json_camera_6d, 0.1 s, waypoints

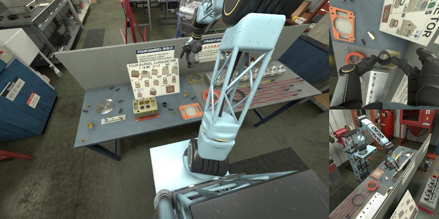R 196 -361 843, -2 52 85, -39 -79 47, 36, tips 0 -30 176, 30 94 176, 0 29 178, -30 96 176. Base. Camera 1614, 0 -55 -84
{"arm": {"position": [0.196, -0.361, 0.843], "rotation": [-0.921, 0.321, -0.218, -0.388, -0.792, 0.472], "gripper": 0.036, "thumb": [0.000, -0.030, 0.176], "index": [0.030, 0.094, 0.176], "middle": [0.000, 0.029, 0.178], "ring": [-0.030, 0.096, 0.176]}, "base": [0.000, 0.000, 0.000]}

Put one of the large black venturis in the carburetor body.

{"arm": {"position": [0.164, -0.305, 0.805], "rotation": [-0.871, 0.409, -0.273, -0.491, -0.746, 0.449], "gripper": 0.022, "thumb": [0.000, -0.021, 0.173], "index": [0.030, 0.094, 0.176], "middle": [0.000, 0.014, 0.173], "ring": [-0.030, 0.096, 0.176]}, "base": [0.000, 0.000, 0.000]}
